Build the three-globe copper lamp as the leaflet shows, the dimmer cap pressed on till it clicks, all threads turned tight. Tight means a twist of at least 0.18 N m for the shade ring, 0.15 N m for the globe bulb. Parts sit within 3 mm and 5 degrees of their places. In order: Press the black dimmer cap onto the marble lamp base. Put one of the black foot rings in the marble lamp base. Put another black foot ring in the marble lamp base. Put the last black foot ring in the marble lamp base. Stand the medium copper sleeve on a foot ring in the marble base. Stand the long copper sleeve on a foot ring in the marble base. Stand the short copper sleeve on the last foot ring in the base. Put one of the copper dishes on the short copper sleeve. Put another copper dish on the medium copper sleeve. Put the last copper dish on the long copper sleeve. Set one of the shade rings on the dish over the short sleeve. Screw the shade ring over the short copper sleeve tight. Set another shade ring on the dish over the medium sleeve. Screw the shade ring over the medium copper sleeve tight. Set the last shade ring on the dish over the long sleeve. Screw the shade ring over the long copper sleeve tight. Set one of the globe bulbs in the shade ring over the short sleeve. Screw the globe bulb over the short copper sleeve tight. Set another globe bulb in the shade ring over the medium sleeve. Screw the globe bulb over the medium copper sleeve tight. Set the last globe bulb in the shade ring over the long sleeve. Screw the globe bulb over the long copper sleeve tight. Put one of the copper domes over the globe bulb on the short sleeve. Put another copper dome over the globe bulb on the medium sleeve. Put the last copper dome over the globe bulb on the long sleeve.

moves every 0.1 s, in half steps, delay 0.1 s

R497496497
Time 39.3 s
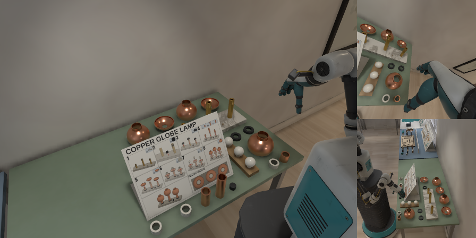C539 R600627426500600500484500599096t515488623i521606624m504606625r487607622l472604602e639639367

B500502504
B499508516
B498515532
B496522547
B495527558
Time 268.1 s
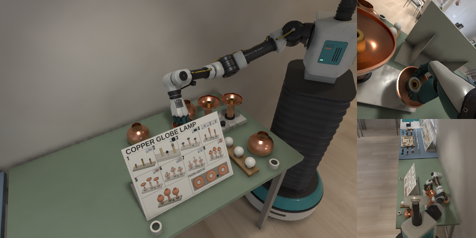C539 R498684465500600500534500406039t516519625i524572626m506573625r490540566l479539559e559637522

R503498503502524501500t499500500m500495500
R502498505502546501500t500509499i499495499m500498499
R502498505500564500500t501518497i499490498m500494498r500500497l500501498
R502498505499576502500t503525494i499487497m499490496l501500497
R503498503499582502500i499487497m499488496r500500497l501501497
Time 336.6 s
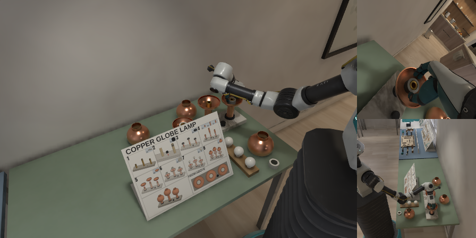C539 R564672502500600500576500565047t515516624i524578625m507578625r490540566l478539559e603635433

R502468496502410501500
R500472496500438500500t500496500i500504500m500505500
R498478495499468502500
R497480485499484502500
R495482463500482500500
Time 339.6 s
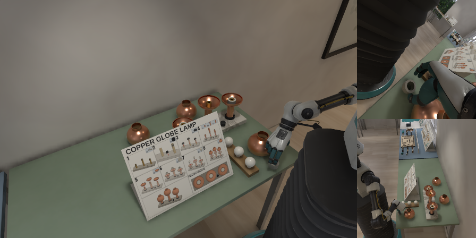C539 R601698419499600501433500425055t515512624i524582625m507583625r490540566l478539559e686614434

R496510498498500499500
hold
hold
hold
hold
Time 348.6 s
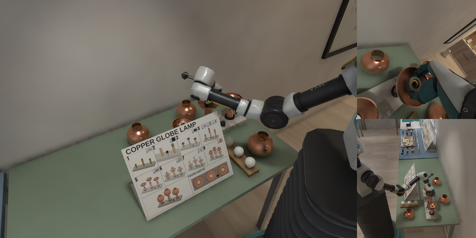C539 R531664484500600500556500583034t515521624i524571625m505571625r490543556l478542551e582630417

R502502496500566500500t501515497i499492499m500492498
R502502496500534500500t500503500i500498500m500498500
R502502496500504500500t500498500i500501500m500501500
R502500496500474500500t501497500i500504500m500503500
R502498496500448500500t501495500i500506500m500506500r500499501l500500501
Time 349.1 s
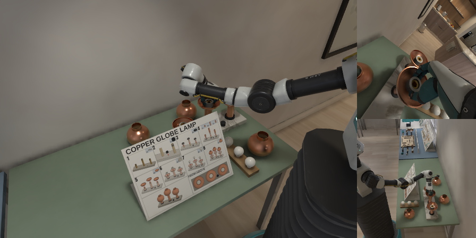C539 R531664484501600500587499549037t515520625i524572626m505572626r490543556l478542551e572617421

R499496497499420502500t500495500i500505500m501506500r500498504l501498503
R502494496499400502500t500498500l501497504
R504494497500386500500m501501500r500499506l501498505
R504494497500376500500r500499505l500499504
R501494498500370500500r500499504l500500503
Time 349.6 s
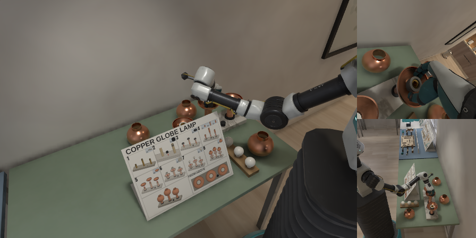C539 R531664484500600500537500593048t515515624i524578626m506579626r490541560l479539555e587635416

R501494498500368500500
R501496498502370501500r500500502l500500502
R501496498499376502500
R499496497499378502500
R499496497497380501500
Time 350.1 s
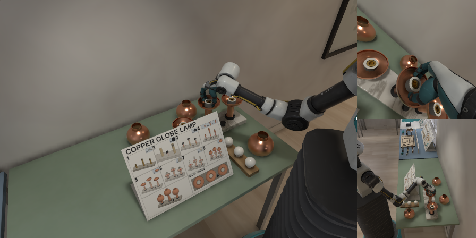C539 R531664484501600501435500576048t515516624i524578626m506578626r490540565l479539559e611642425

R500496496497382501500
R501496498497388501500
R501494498497392501500
R500494500497394501500
R499494497496394500500
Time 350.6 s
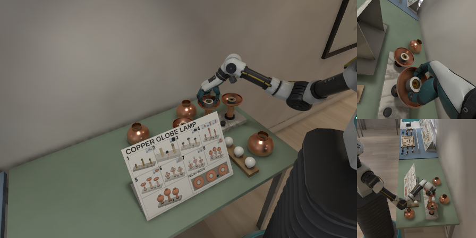C539 R531664484501600502401502488048t515516624i524578626m506578626r490540566l478539560e617631443

R499494497496402500500t500505500i500494500m500494500
R500494496497420501500
R502494496499444502500t500505500i500494500m500494500
R502494496500472500500t499499500i500494500m500494500
R502494496500500500500i500494500m500494500
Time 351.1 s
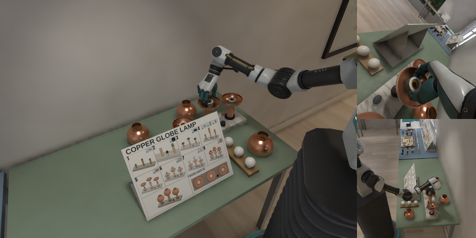C539 R531664484500600500434500425039t516518625i524573626m506572626r490540566l478539560e598619446

R504496497501530498500t499505499i499498499m500498499
R504496500501560498500t501517497i499496498m500496497r500500498l500501498
R504496500500584500500t502525495i499492498m499492496r500500497l501500497
R502496496501600503500t503524494i499489497m499489496l501501497
R502496496502606501500i498487497m499487496r500500497l501501497
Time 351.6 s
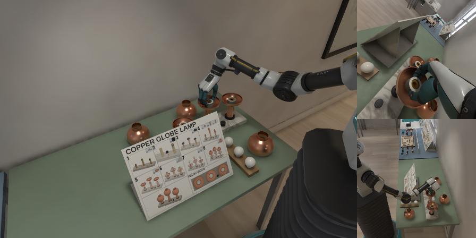C539 R531664484501600500415501448035t515521624i524571625m506571625r491540564l479539558e608625446

R500496496502606501500i498486497r500500497
R500496496502608501500l500500498
R500496496502614501500m500487496r499500497l500500498
R500496496502618501500
R502496496501620498500r500501497l500501498
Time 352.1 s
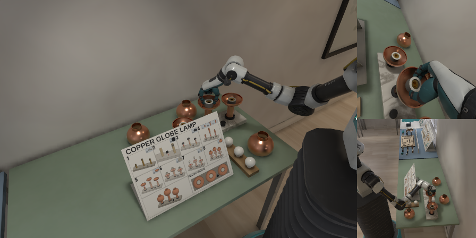C539 R531664484501600500406501535035t515521624i524571625m506571625r490540560l479540554e619637436

R502496496501620498500
R502496496501626498500
R500496496503632499500r500501499l500501499
R500496496502634496500
R500496496502632496500
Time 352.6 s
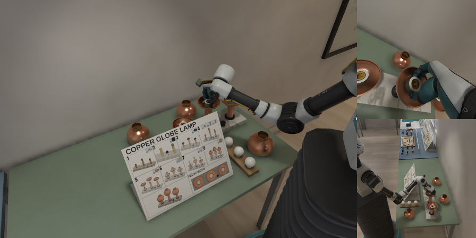C539 R531664484499600499484500599035t515521624i524571626m506570626r490541557l478541552e600641418

R500496496502624496500t503523494r499501499
R500496496501616498500
R500494496499602497500
R500494496499584497500t504522495i498488497m500489496r500501500
R500494496499552497500t502511498i499494499m500494498
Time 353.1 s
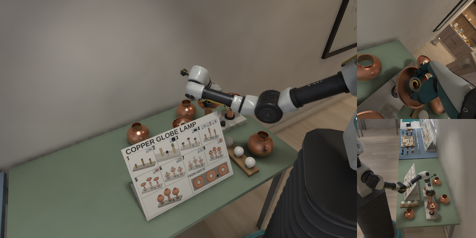C539 R531665484500600501575500566035t515521624i524571626m506570626r490542556l478542551e577624419

R500494496500522500500t500499500i501500500m500501500r500499500
R500494496500490500500t500498500i500502500m500502500r500499500
R501494494500464500500t500496500i500504500m500504500
R500494496498434499500t501495500i500506500m500507500r500499502l500499502
R502496496498410499500t500497500m500506499r500499504
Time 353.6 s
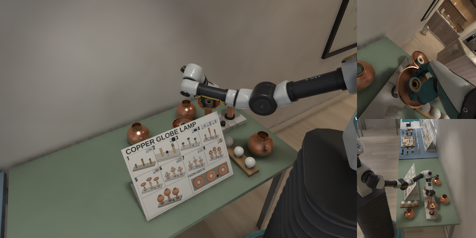C539 R531664484500600501583499556040t514518624i524574626m506573626r490542556l478542551e574620420

R502496496498394499500m500503499l501498505
R504498497500382500500t500501500m501500500r500499506l500499504
R502496496500374500500l500500503
R504496497500368500500r500500504l500500502
R501496498499368502500i500499500r500500502
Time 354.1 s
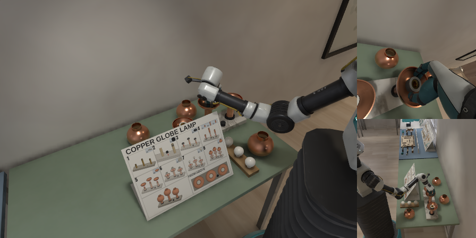C539 R531664484501600500508500600048t515516624i524578626m507578625r490540563l478540557e593639416

R499496497499372502500r500500502l500500501
R499496497499378502500l500500501
R499496497499380502500
R499496497497380501500
R499494497497384501500l501499501
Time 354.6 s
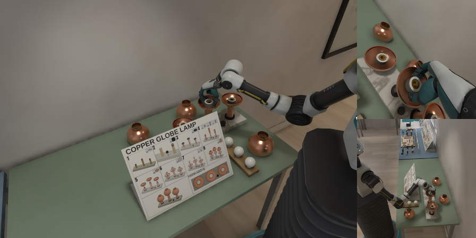C539 R531664484501600501416501554047t515516624i524578626m507578626r490540566l478540558e616640431

R501494498497392501500
R501494498497394501500
R501494498497394501500
R499494497496396500500t500503500i500495500m500496500
R499494497497408501500t500505500i500494500m500495500
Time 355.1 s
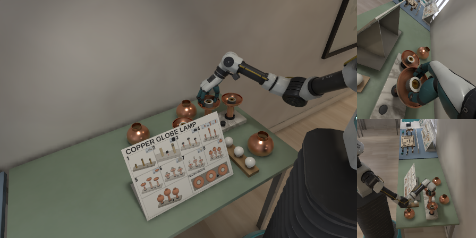C539 R531664484501600502407502464047t515516624i524577626m507578626r490540566l479539559e613628445

R500494496497428501500i500494500m500495500
R502494496500454500500t500501500i500493500m500494500
Rt500499500i499498500m500494500
R502496496500496500500m500494500
R504496497t500509499i499495499m499498499r500500499
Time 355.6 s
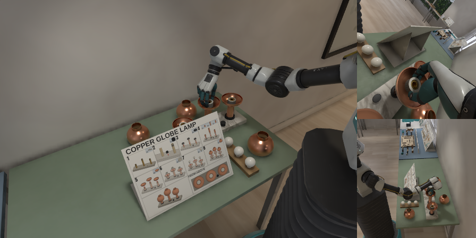C539 R531664484500600500438501422038t516517625i524570626m507571626r490540566l479539559e596618446

Rt500518497i499490498m499495497r500500497l500500498
Rt500519497m500494497l501500497
Rt500518496i499489497m500491497r500500497
R501496498500510500500i499488497r500500497l501501497
R501496498500530500500t501518496r500500497
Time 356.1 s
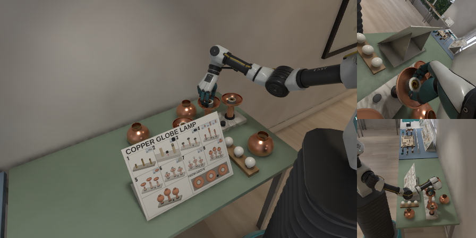C539 R531664484500600500437500422035t516520624i524570626m506571625r490540563l479539557e596618446

R503496499503556499500t501520495m500491497r500500497l500500498
R503496499502580501500t501522495i498487497m499489497r500500497l500500498
R503496499502596501500t502524494i498486496m499488496l500500498
R504496497500604500500r500501498l500501498
R502496496500606500500
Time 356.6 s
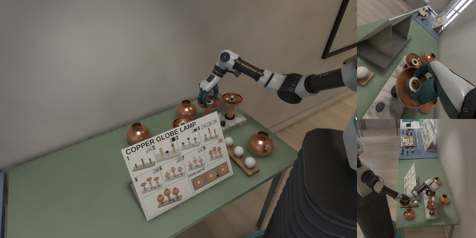C539 R531664484501600500407501462035t515520624i524569626m506571625r490540559l479540553e612627445

R502496496502610501500r500501499l500501499
R502496496502614501500
R502496496502618501500r499501499l500501499
R502496496503622499500
R502496496501622498500
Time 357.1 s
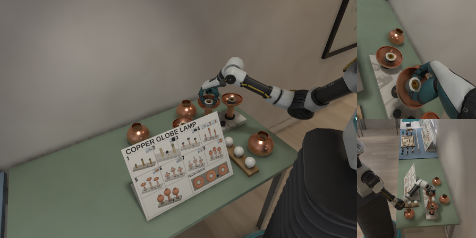C539 R531664484500600499414500551034t515520624i524569626m506571625r490541557l478541552e617639432

R504496497501626498500t503523494r500502499
R504496497501630498500
R503496495502632496500
R501496494502632496500
R501496494501626498500
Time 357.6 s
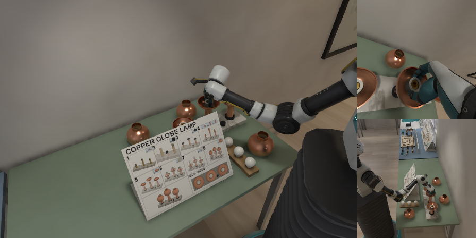C539 R531664484500600499504501600034t516520624i525569626m506570625r490543556l478542551e595639417

R501496494501616498500
R501496494501604498500
R501496494501584498500
R501494494501556498500t501512498i499493498m500494498
Rt501500500i500499500m500499500
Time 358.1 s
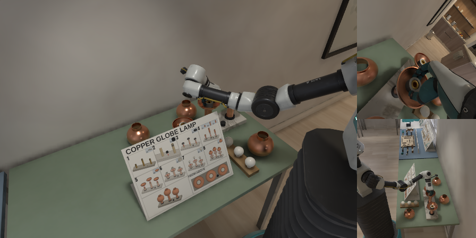C539 R531665484500600501582500557034t515520624i524569626m506571625r490543556l478542551e574621420

R500494496498492499500t500498500i500502500m500502500
R500494496498464499500t500496500i500504500m500504500
R500494496500438500500t500494500i500508500m500506500r500499502l500499501
R500496496500414500500t500496500i499508500m500505500r500500504l500500503
R502498496500396500500t500499500i499504500r500499503l500499503
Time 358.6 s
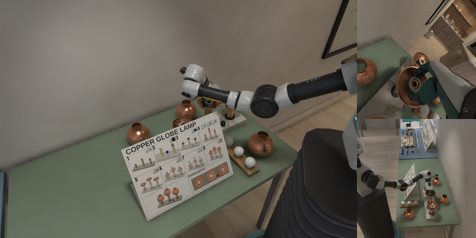C539 R531664484501600500576499565044t515516624i525575626m506576626r490543556l478542551e576623419

R504498497500382500500t500501500i499500500r500498506l501498506
R503496499500374500500r500498505
R503496499500368500500t500501500r500499505l500500503
R501496498499368502500r500500502l500500502
R501496498499372502500r500500502
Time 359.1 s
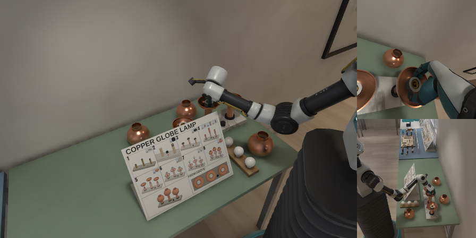C539 R531664484501600500487500599048t515515624i524578626m506578626r490540564l479539558e598641417

R499494497499376502500
R500496496499380502500
R500496496497380501500
R501496498497384501500
R500494500497390501500
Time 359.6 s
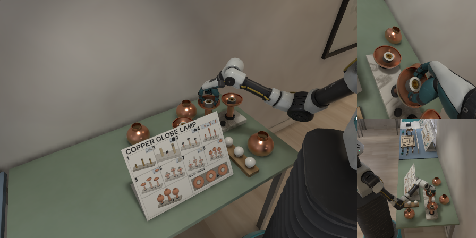C539 R531664483501600501408501538048t515515624i524578626m506578626r490540566l478539559e618638435

R501494498497394501500
R501494498497394501500
R501496498497394501500t500502500i500497500m500497500
R499494497497406501500t500505500i500494500m500494500
R499494497497424501500i500494500
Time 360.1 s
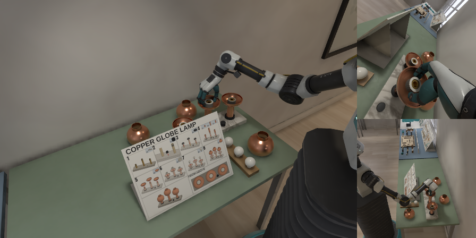C539 R531664484501600501413501450047t515516624i523577626m506578626r490540566l478539559e609626446

R500494496498452499500t500504500i500493500m500494500
R503496495t499499500i500496500m500494500
R504496497501512498500t499499500i500499500m500494500
R505498498503540499500t499503499i500496499m500499499
R504498500502568501500t501513498i499492498m500496498r500500498l500500499
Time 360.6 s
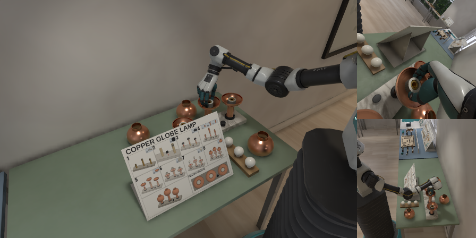C539 R530664484501600500435500424039t515517625i524571626m506570626r490540566l478539559e597618446

R503498499502590501500t502521496i499488497m500491496r500500497l501500497
R503496499500602500500t504524495i498486497m500488496r500500497
R502496496500606500500r500500497l501501497
R502496496501608503500r500500497
R502498496502612501500i498485496r500500497l500500498
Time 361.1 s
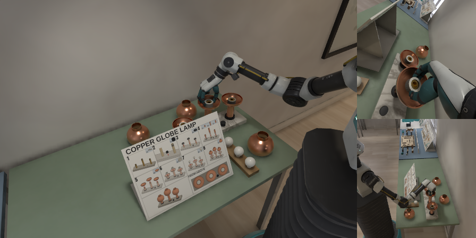C539 R531664484501600500401501485035t514520624i524571626m506570625r490540563l479540556e617631443

R502498496502618501500m499488496r500500497l500500498
R502496496502622501500
R502496496502620501500r500501497l500501498
R502498496501622498500
R502498496501626498500
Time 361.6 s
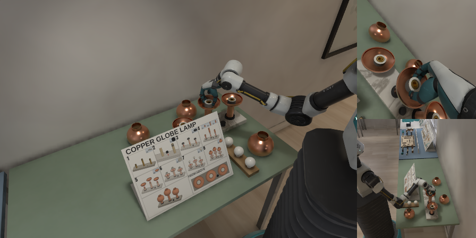C539 R531665484500600500433500574035t515520624i524570626m506570625r490540559l479540553e612642427

R503498495501632498500r500501499l500501499
R501496494503636499500
R501496494504630497500
R501496494502622496500r499501499l500500499
R500496496501614498500
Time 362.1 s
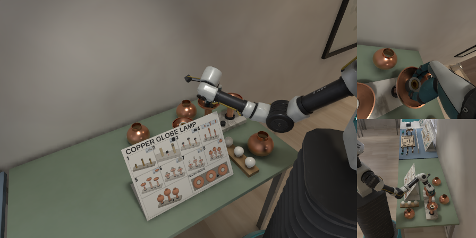C539 R531665484500600500533500594035t515520624i524570626m506570625r490542557l478542551e588635416

R500496496501596498500
R500496496503574499500t503518496i499488497m500491497
R500496496502544501500t501507499i500496499m500496499
R500496496500514500500t500499500i500501500m500501500
R500494496500482500500t500497500i499503500m500503500
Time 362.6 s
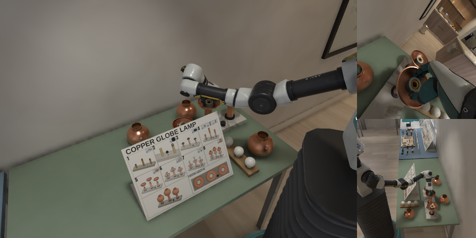C539 R531665484501600500587499549035t515520624i524571626m506570626r490542556l478542551e572617421

R500494496500456500500t501495500i499504500m500504500
R500494496500426500500t500494500i500507499m500507499r500499502l500500503
R501494498500404500500t500498500m501507499r500498506l500499503
R502496496500388500500i500502500m501504500r500498506l501498506
R504496497500378500500m501500500r500500503l501499503
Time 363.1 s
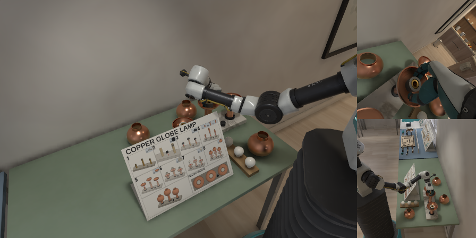C539 R531664484501600500559500581049t515514624i524579625m506578625r490541559l478541553e581629417

R503496499500372500500t500501500r500500502
R503496499500370500500r500500502l500500502
R501496498499370502500
R499496497499372502500r500500502
R499496497499378502500r500500502l500500501
